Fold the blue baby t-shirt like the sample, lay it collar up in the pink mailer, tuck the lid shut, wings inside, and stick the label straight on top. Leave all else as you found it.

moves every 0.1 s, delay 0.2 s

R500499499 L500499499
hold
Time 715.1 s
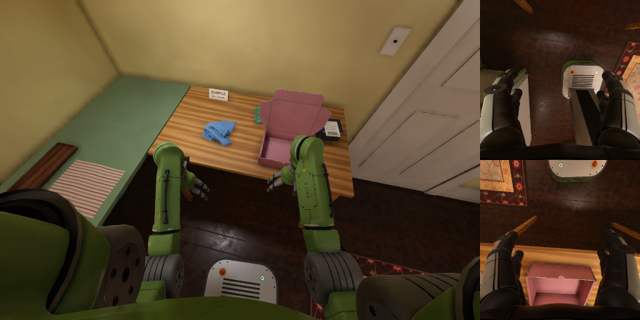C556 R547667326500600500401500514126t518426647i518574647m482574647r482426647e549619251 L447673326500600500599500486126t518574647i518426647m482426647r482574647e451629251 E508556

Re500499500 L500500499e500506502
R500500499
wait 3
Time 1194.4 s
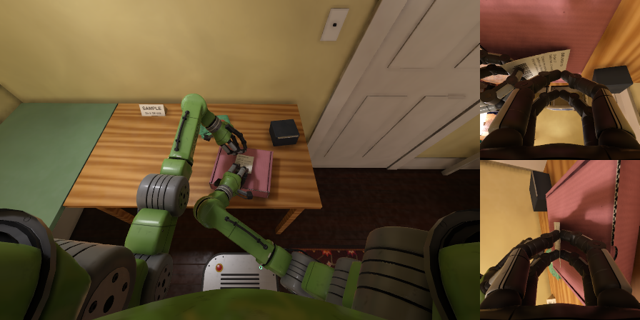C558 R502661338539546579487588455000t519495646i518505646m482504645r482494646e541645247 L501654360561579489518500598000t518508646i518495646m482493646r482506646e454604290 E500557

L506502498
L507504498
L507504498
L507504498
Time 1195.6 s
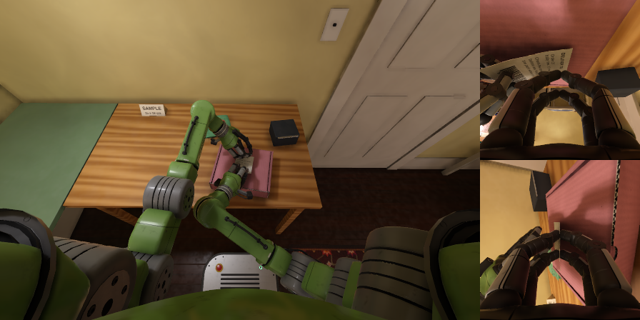C558 R502661338539546579487588455000t519495646i518505646m482504645r482493646e541645247 L507660359561579489518500598000t518508646i518495646m482493646r482506646e457607289 E500557

L501507499
L501507499
L501506499
L500504499
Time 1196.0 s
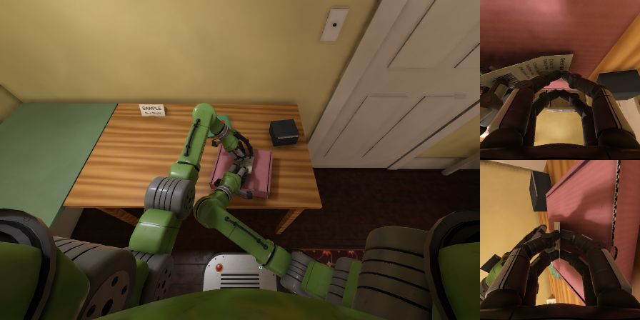C558 R502661338539546579487588455000t519495646i518505646m482504645r482493646e541645247 L508663359561579489518500598000t518508646i518495646m482493646r482506646e457608289 E500557

L500504498
hold
Li500503499m500504499
Lt500487494i500517491m500518491r500483491
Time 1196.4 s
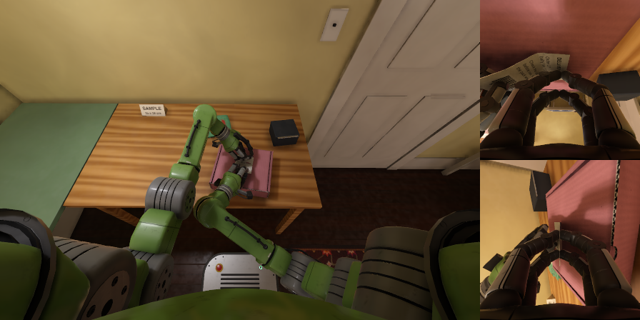C558 R502661338539546579488588455000t519495646i518505645m482504645r482494646e541645248 L508664359561579489517500598000t518508646i518495646m482493646r482506646e457609290 E500557

Lt500477488i500530480m500531481r500469480
Lt500473483i500537472m500537473r500464473
Li500537473m500536474
hold
hold
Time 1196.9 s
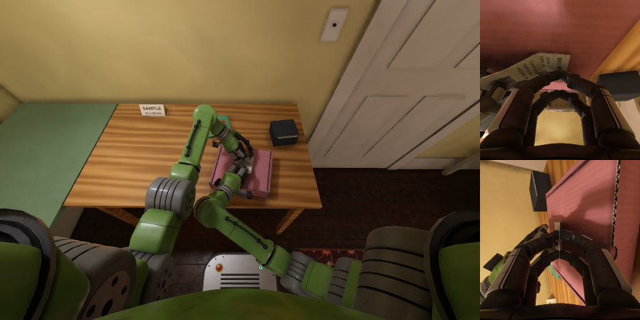C558 R502661338539546579488588455000t519495646i518505645m482504645r482494646e541645248 L508664359561579489517500598000t518504645i518495645m482495645r482504645e457609290 E500557

Rt500509496i500489494m500488494r500508497
Rt501500500i500499500m500499500r500501500 Lt501475484i500538473
Rt500499500i500501500m500501500r500499500 Li500537473m500534474
Rt500498500i500501500m500501500r500498500 Lt500481488i500530480m500527481r500472481
Rt500498500i500502500m500501499r500498500 Lm500528481
Rt500497500i500503500m500502499r500497500 Lt500476484i500537473m500534475r500465474
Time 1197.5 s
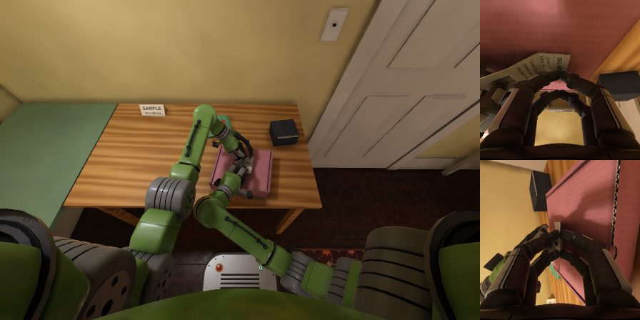C558 R502661338539546579488588455000t519493647i518507646m482507646r482492646e541645248 L508664359561579489517500598000t519504645i518495645m482495645r482504645e457609290 E500557

Rt500493500i500509500m500508500r500493500 Lt500475484
Rt500493500i500510501
Ri500510501 Lm500535475
Ri500508501m500503501 Lt500474484i500538473r500465474
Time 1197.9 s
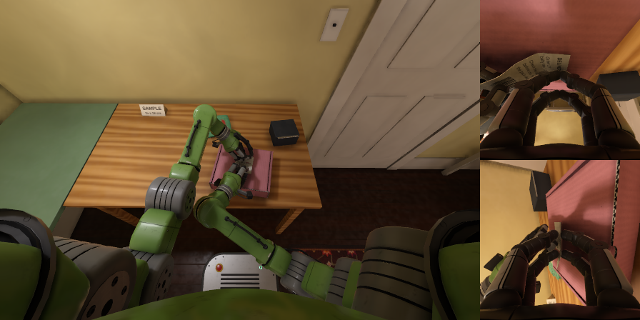C558 R502661338539546579487588455010t519487646i518513646m482512646r482487646e541645248 L508664359561579489517500598000t518504645i518495645m482495645r482504645e457609290 E500557

hold
hold
Ri500501500r500499501 Lt500481488i500531480m500528482r500472481
Lt500487493i500522488m500519489r500481488
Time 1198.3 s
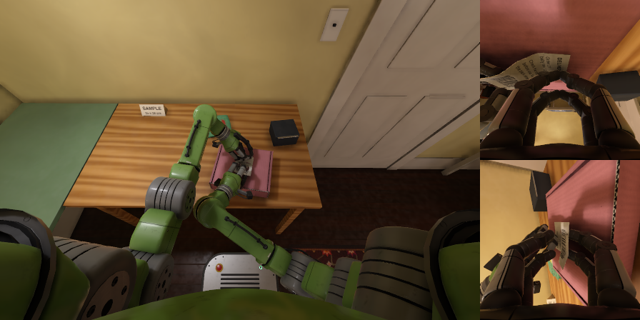C558 R502661338539546579487588455019t519485646i518520647m482516647r482485646e541645248 L508664359561579489517500598000t518504645i518495645m482495645r482504645e457609290 E500557

Ri500499500 Lt500494497i500512494m500509495r500490495
R501499500i500498500 Lt501501499i500502499m500500499r500500499
Ri500497500 Lm500499499
R500498500 Lt500495497i500509496m500507496r500493496
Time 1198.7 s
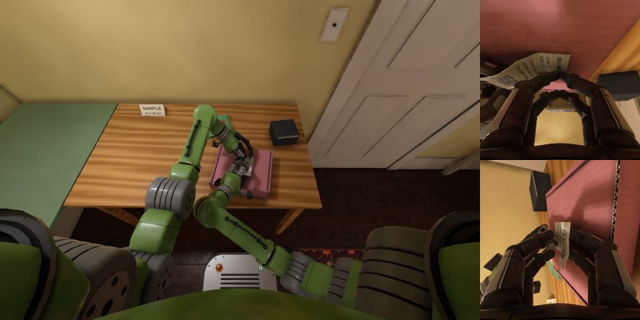C558 R502661338539546579487588455019t519484646i518520647m482516647r482484647e541645248 L508664359561579489517500598000t518506645i518495645m482494645r482505645e457609290 E500557

Ri500498500 Lt500483491i500524486m500523487r500477486
Ri500498500 Lt500474484i500536474m500535476r500466475
R500499500 Lt500474484i500536474m500535476r500466475
Li500536474r500466476
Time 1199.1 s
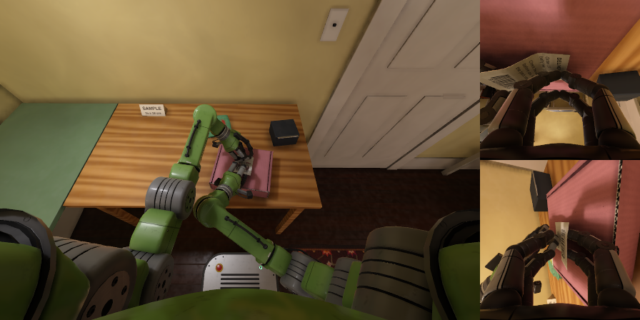C558 R501661339539546579487588455016t519484646i518517646m482516647r482484647e540645248 L508664359561579489518500598000t518505644i518495645m482495644r482505644e457609290 E500557

Lt500475485
Li500537474r500465476
Lm500534477
Lt500475485i500538474
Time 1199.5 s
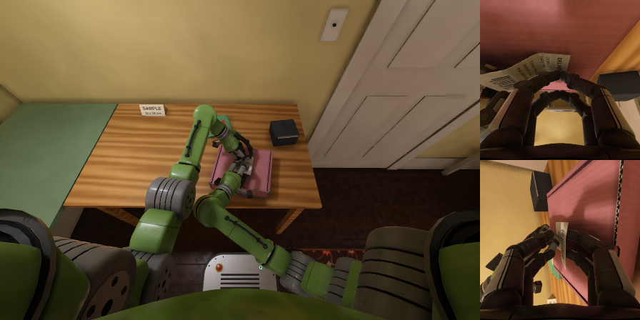C558 R502660339539546579487588455015t519484646i518516647m482516647r482484647e540645248 L508664359561579489517500598000t518504644i518495645m482495644r482505644e457609290 E500557

Lr500465475
Lm500535476
Li500538473
hold
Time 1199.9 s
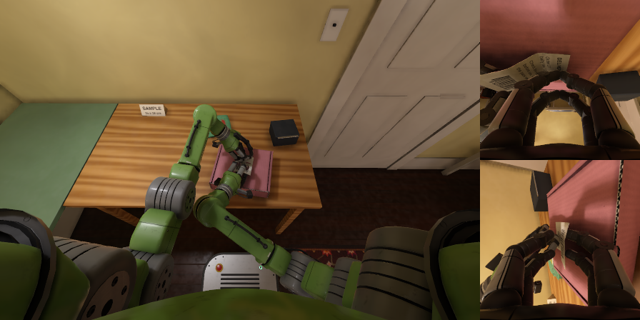C558 R501660339539546579487588455015t519484646i518516647m482516647r482484647e540645248 L508664359561579489517500598000t518504645i518495645m482495644r482504644e457609290 E500557

hold
R501500500
Lt501480488i500531480m500528482r500472482
Lt500487493i500522488m500519490r500481490
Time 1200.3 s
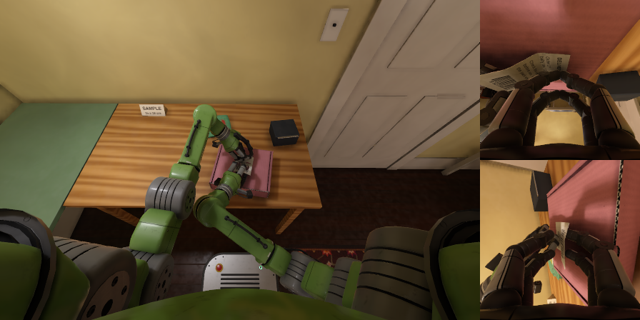C558 R502660339539546579487588455015t519484646i518516647m482516647r482484647e540645248 L508664359561579489517500598000t518504645i518495645m482495644r482504644e457609290 E500557

Lt500494496i500512494m500509495r500490495
Lt500485492i500524486m500521488r500478487
R500500499 Lt500475483i500536473m500534475r500466474
R500499498500499500500 Li500537473r500465474
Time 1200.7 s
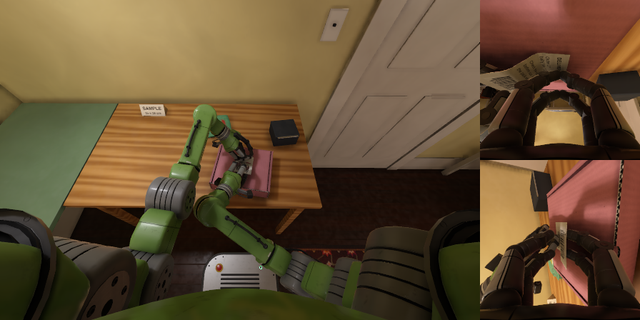C558 R502661339539546579487588455015t519484646i518516647m482516647r482484647e540645248 L508664359561579489517500598000t518506645i518495645m482494645r482505645e457609290 E500557

R500499496500498500500 Lt500475484
R500498494500497500500 Lr500465475
R500497493500497500500 Lm500534475
R499496491500497500500 Lt501474484i500538473m500535475
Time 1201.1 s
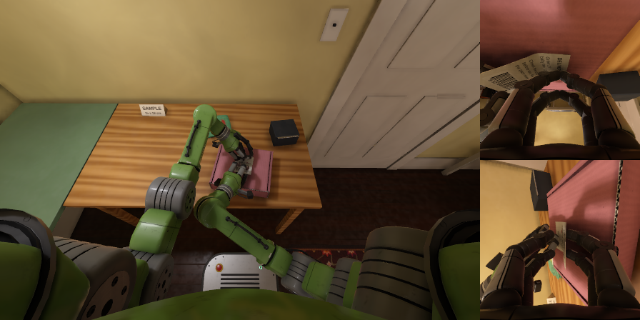C558 R501660338538546580488588454016t519484646i518517647m482516647r482484647e542645247 L508664359561579489517500598000t518505644i518495645m482495644r482504644e457609290 E500557

R499497490500496499500 Lm500535475
R499497490500496500500 Lm500535475
R499497491500496500500 Lm500535476
R499496491500496500500i500498499 Lt500478486i500534477m500531479r500468479
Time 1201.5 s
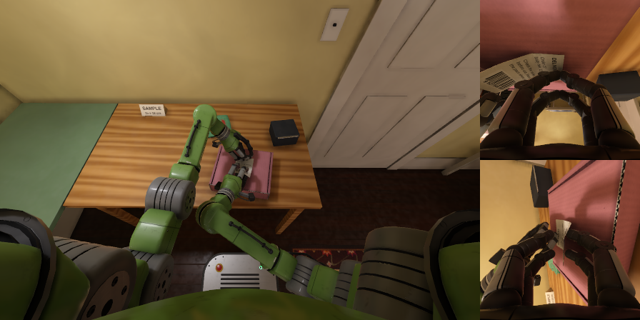C558 R501659334533546582492588454017t519484646i518517647m482516647r482484647e545645244 L508664359561579489517500598000t519504645i518495645m482495644r482504644e457609290 E500557

R500497492500496500500i500498499 Lt500484490i500526484m500523486r500477486
R500497492500497500500 Lr500476486
R499497492500497500500 Lt500475484i500537473m500534476r500465475
R499498492500496500500
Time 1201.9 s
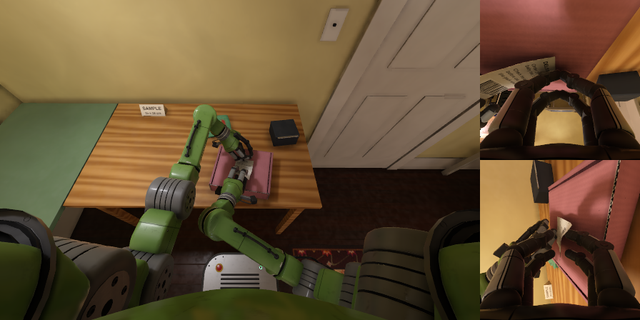C558 R500658332528546584494588453015t519484646i518515646m482516647r482484647e549645242 L508664359561579489518500598000t519505645i518495645m482495644r482505645e457609290 E500557

R499498492500496500500
R500498494500497500500
R500498496500498500500 Lt500474484i500537473m500535476r500465475
R500499497
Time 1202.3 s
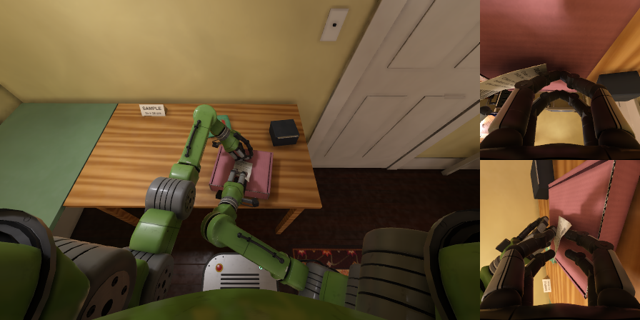C558 R500657328524546585497588453015t519484646i518515646m482516647r482484647e552645241 L508664359561579489518500598000t518505645i518496645m482495644r482504645e457609290 E500557

Ri500501500
hold
hold
R500499500500499499500 L499500499
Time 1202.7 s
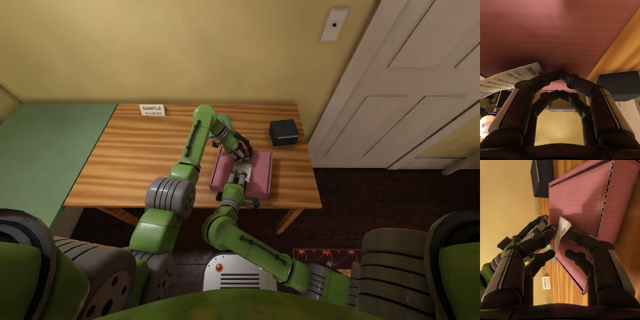C558 R500657328522546586497588453015t519484646i518516646m482516647r482484647e553645240 L508664359561579489518500598000t518505645i518495645m482495645r482504645e457609290 E500557

R500498500500499498500 L499497499
R500497500500499497500 L499494499
R499497499500498496500 L499491500i500538473m500535475
R499497499499498495500 L499490500
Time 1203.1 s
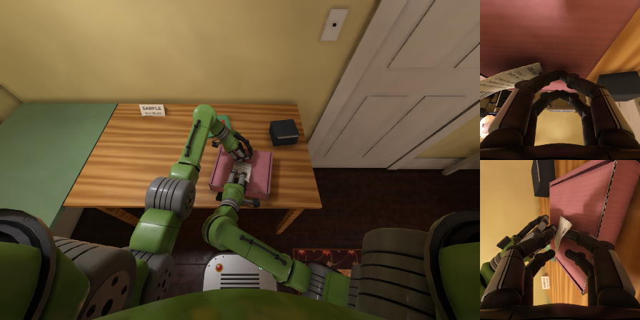C558 R500657328523546586499588453016t519484646i518516646m482516647r482484647e552645240 L507663359561579489518500598000t518505645i518495645m482495645r482504645e457608290 E500557

R500497499499498495500 L499490501
R500497500500498496500i500500501 L498492501
R500498500500499497500 L497492501500500501500i500538472
R500498500499499497500 L497493501t500475484i500537473m500534476
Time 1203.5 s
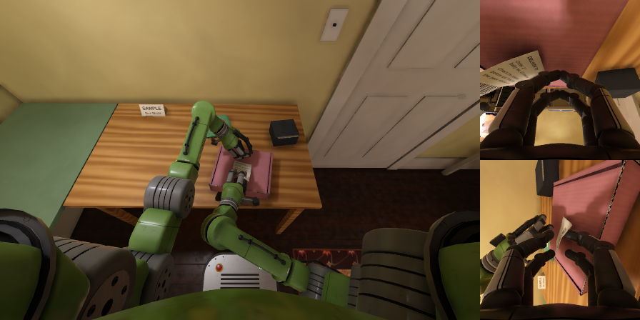C558 R499655328523545586508587452016t519484646i518516646m482516647r482484647e552645241 L507659360561579489518500598000t518505645i518495646m482495645r482504645e456607290 E500557

R500498500499499496500 L496493502t500481488i500530480m500527482r500472482
R500499500500498496500 L495492502501500501500t500487492i500521487m500518489r500481489
R499499499500498497500 L494492502t500495496i500512494m500509495r500491495
R500499499500499497500i500500499 L494493502t500501500i500502499m500499500r500501500
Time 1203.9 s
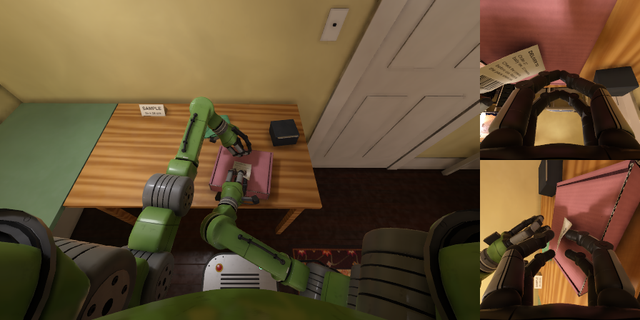C558 R499655328524545586513586451016t519484646i518516647m482516647r482484647e551645241 L505657360560579489517500598000t518505645i518495646m482495645r482505645e456605291 E500557

R500499500500499497500 L493494502500501501500i500501500m500499500
R500499500499499497500 L492494503t500500499i500501499
R500499500499498496500 L492495503t500499499
R500499499500498496500 L492495503500500501500
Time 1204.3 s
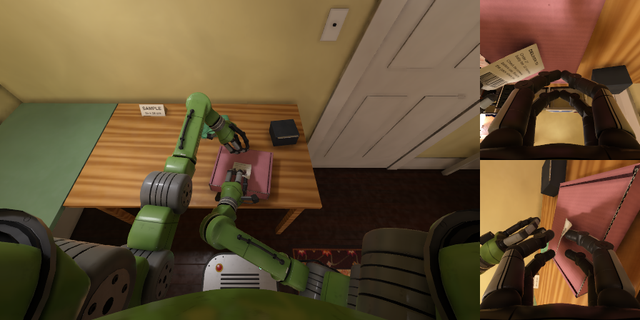C558 R499655329524544586518585451015t519484646i518516646m482516647r482484647e551645241 L502654362559580489518500598000t518508646i518495646m482493645r482507645e455603292 E500557

R500499499500499497500 L491495502
R500499499499499498500 L492496502m500502499r500498499
R500499500499499498500 L494497501
hold
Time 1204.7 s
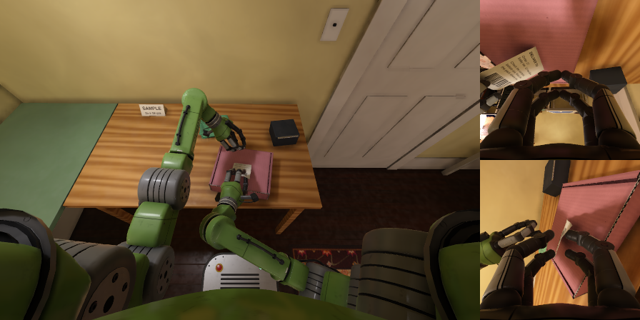C558 R499654329525544586523584451016t519484646i518516646m482516647r482484647e551645241 L498652363558581489518500598000t518508645i518495646m482492645r482507645e454602293 E500557

Lt500498499
hold
Li500503499r500498499
hold
Lt500498500m500503500
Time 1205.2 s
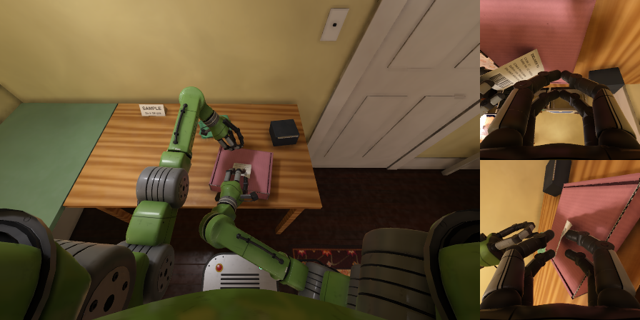C558 R499654329525544586525583450016t519484646i518516646m482516647r482484647e551644241 L497652364558581489518500598000t518508645i518495646m482493645r482506645e454602294 E500557

Lr500497500
R500498499501500500500i500500501
R500496499 Lr500497499
R500494500502500500500 Lt500498499
R500493501503500500500
R501494501503500499500 Lr500497499
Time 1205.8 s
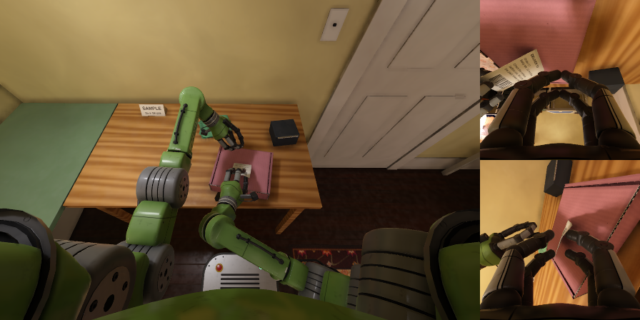C558 R499653329525542587525584452016t519484646i518516647m482516647r482484647e551644241 L497652364558581489518500598000t518508645i518495646m482493646r482506646e454602294 E500557

R501495502502500499500 Lt500498499
R501496504502500500500i500500499
R502497505502500500500 Lm500503499
R502498505502500500500
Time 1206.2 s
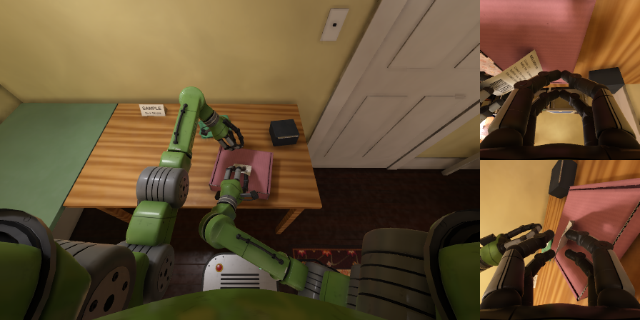C558 R499651331525540588525585454016t519484646i518516647m482516647r482484647e550644241 L497652364558581489518500598000t518508645i518495646m482493646r482506646e454602294 E500557

R501498504502500500500
R501499501
Lr500496499
hold
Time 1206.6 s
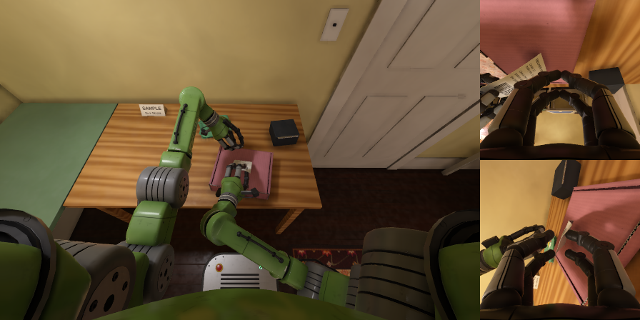C558 R500650332525538589525586456016t519484646i518516646m482516647r482484647e550645241 L497652364558581489518500598000t518508645i518495646m482493646r482506646e454602294 E500557

hold
hold
R500499500 L500499500500502500500t500497499
R500499501 L500499501500504500500i500504499
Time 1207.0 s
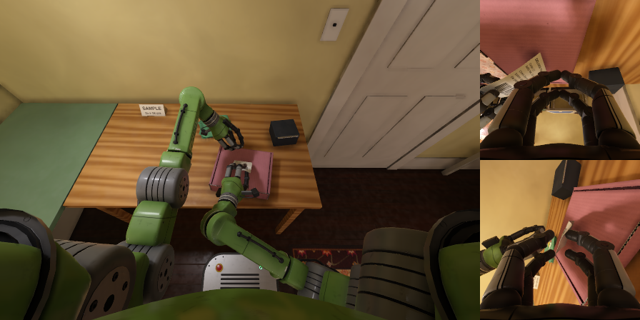C558 R500650332525538589525586456016t519484646i518516646m482516647r482484647e551645241 L497652364558581489518500598000t518508645i518495646m482493646r482506646e454602294 E500557

R501499503e499499500 L501500502500507499500e501501511
R501499504e497500501 L501500502500509499500
R501499504 L501500501500509499500
R501499503500501500500e499500501 L501500500500509499500e502497514
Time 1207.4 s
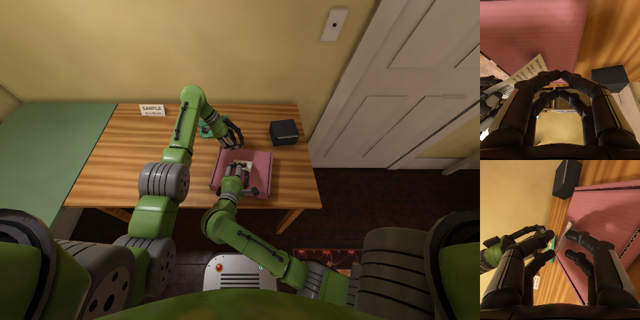C558 R500650334525538589525586456016t519484646i518516646m482516647r482484647e550644241 L498652365558580483528500596000t518507645i518495646m482493646r482506646e454601298 E500557

R501499503 L501499500500509499500
R501499503i500500501e498499501 L501500500500510499500e503498515
R501499503 L502500500500510499500
R502499504 L502500500500509500500t500498499
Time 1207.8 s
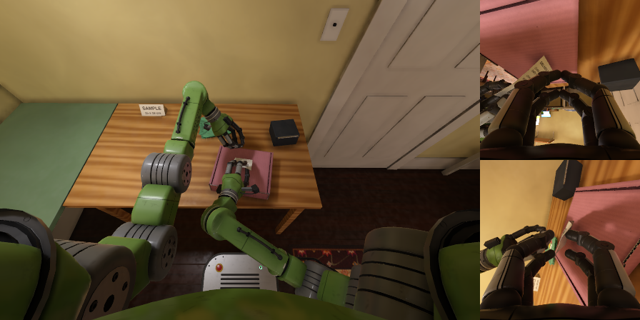C558 R501650336526538589525586456016t519484646i518516647m482516647r482484647e549644242 L498652365556579473543500590000t518507645i518495646m482493646r482506646e455600304 E500557

R502500504i500499500e499499500 L502500499500509500500e504498512
R501500504 L502501498500510500500
R501500504 L502501498501510500500
R501500504 L502501498501509500500m500504498
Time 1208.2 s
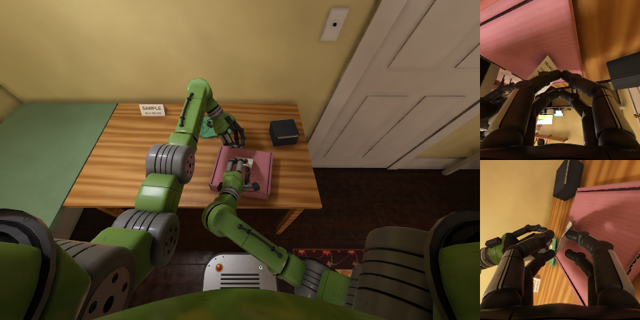C558 R501650338526538589525586456015t519484646i518516647m482516647r482484647e548644242 L499653365551578465556500583000t518508645i518495646m482493646r482506646e457598309 E500557

R501501502500501500500i500500499e499499501 L502501497500509501500e506497510
R500501501 L503501497500510501500
R500501500499500500500 L503501497500510500500
R500501500498500500500 L503502497500509500500
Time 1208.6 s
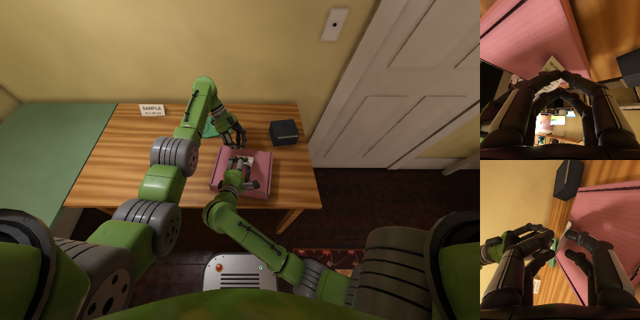C558 R502651339527538589525586456015t519484646i518516646m482516647r482484647e548644242 L500653364546579459566500575000t518508645i518495646m482493646r482506646e459596313 E500557

R500503499498500500500 L503502496501509500500
R500504498498500501500 L503502495501509500500
R500503498498500501500 L502501495500508500500
R500502498498500500500 L502500496500505500500i500503499
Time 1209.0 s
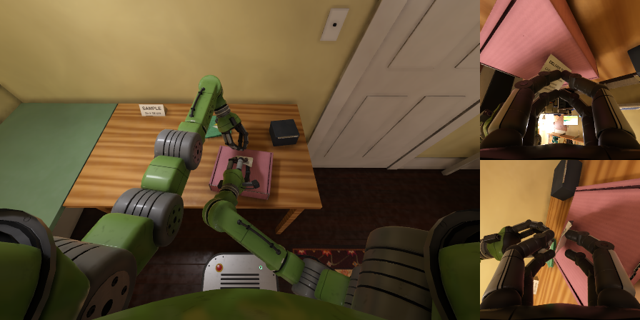C558 R502652339526541587524585453015t519484646i518516646m482516647r482484647e547644243 L501655362540579453577500564000t518508645i518495646m482493646r482506646e462594316 E500557

L501500497500503500500m500503499
hold
hold
hold
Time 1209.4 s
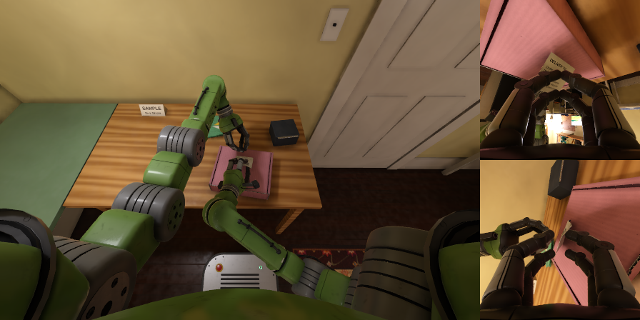C558 R502653339526542587524584451015t519484646i518516646m482516647r482484647e547644243 L501655362538578451579500561000t518508645i518495646m482493646r482506646e463593318 E500557

hold
R500499499499500501500i500500501 L501499498
R500499498497500501500
R500500498495500501500 L501500497e500506497
R500501498494500501500 L501501496e500508496
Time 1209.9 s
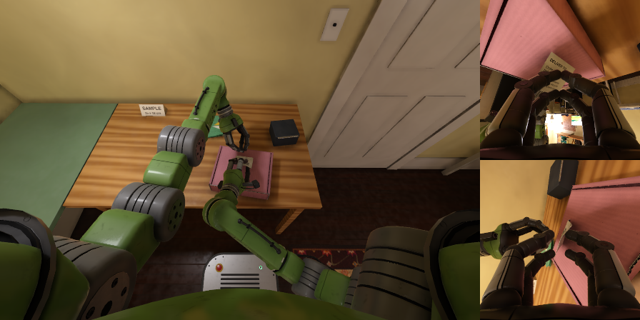C558 R501653339526545585523583449016t519484646i518516647m482516647r482484647e547643243 L501655362538579451579500561000t518508645i518495646m482493646r482506646e463593317 E500557

R500501498493500501500 L501501496e501506498
R500501498493500501500 L502500497
R500502497493500501500i500500499 L501501496t500497499
R499502497494500501500 L501500496
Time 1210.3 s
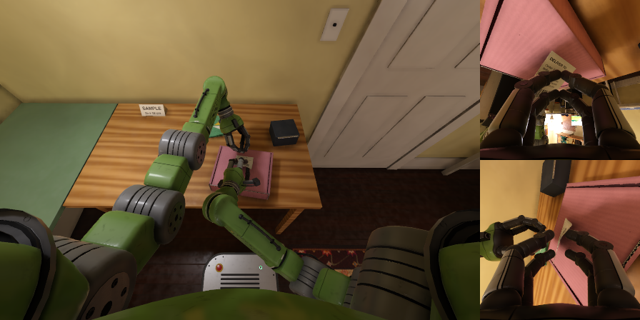C558 R501654338525554580522577441015t519484646i518516647m482516647r482484647e545643244 L502656361538579451579500561000t518508645i518495646m482493646r482506646e463596316 E500557

R499503497494500501500 L502500497
R500504496494500501500i500501500 L502501497i500504498
R500504496494500501500 L501501497
R499505496494500502500 L501501496
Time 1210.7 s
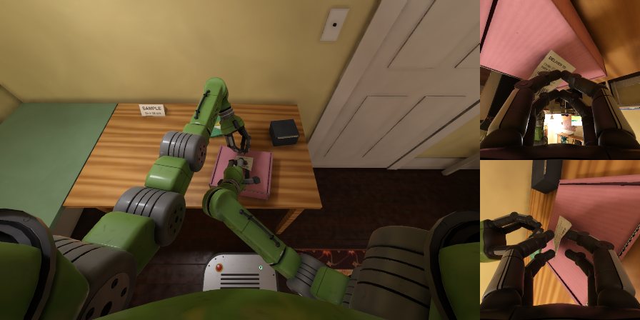C558 R501656337524561576521573435015t519484646i518516646m482516647r482484647e544642245 L503656360538579451579500561000t518507646i518495646m482493646r482506646e464596316 E500557

R499505497494500502500 L501500497
R500505497494500501500 L501500497
R500504498495501501500 L501500497
R500504498495501501500 L501501496
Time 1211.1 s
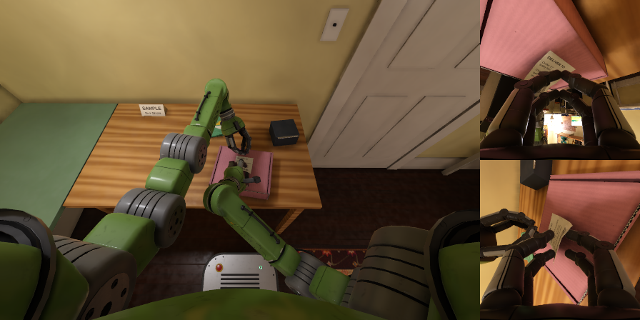C558 R501658336523568570519567428016t519484646i518516646m482516647r482484647e543642246 L503657359538579451579500561000t518507646i518495646m482493646r482506646e464597315 E500557

R500505498495500502500 L501500496t500498499
R500505497495500502500 L502500497
R500503498496501501500
R500502499497501501500 L501500498
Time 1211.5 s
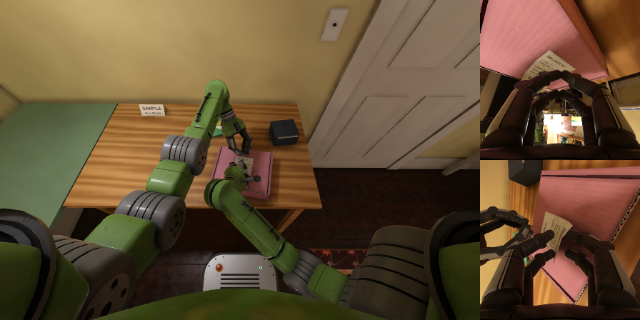C558 R501661335521573564517562423016t519484646i518516646m482516647r482484647e542641247 L504657359538579451579500561000t518508646i518495646m482493646r482506646e464598314 E500557

R500501499
hold
L499499498i500503499m500504499
Ri500500501
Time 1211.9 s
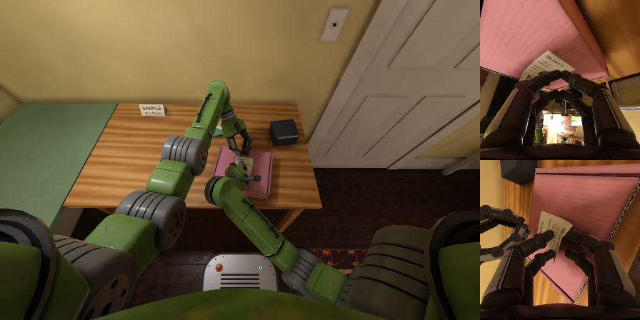C558 R501662335521575562516560422016t519484646i518516646m482516647r482484647e541641248 L504658358538579451579500561000t518508646i518495646m482493646r482506646e464598314 E500557

L500499498
hold
Ri500499500
hold
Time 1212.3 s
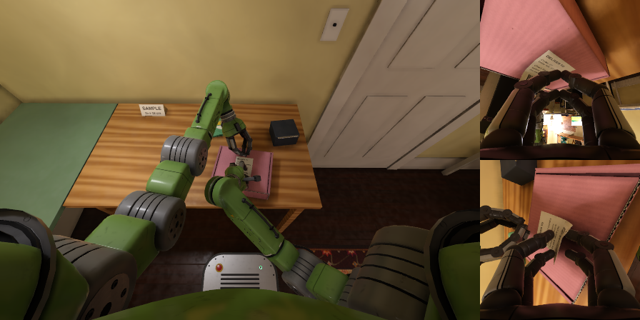C558 R501662335521575562516560422016t519484646i518516647m482516647r482484647e541641248 L504658358538579451579500561000t518508646i518495646m482493646r482506646e464598314 E500557

Ri500499499
L500500497
L501500496
L502502495
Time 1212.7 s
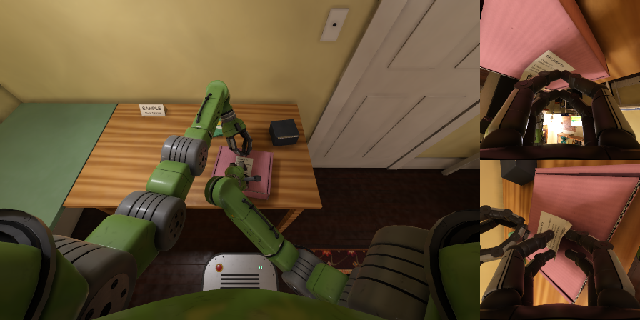C558 R501662335521575562516560422015t519484646i518515646m482516647r482484647e541641248 L504658358538579451579500561000t518508646i518495646m482493646r482506646e464598314 E500557

L503503494
Ri500501500 L503504493
L503504493
L502504494
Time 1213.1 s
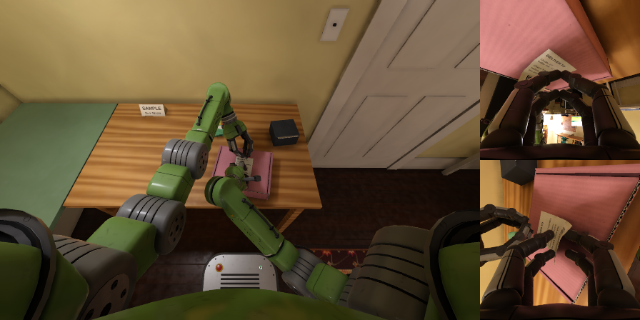C558 R501662335521575562516560422015t519484646i518516646m482516647r482484647e541641248 L505660356538579451579500561000t518508646i518495646m482493646r482506646e464600312 E500557

L502504495
L501505495
L501506495
L501506497
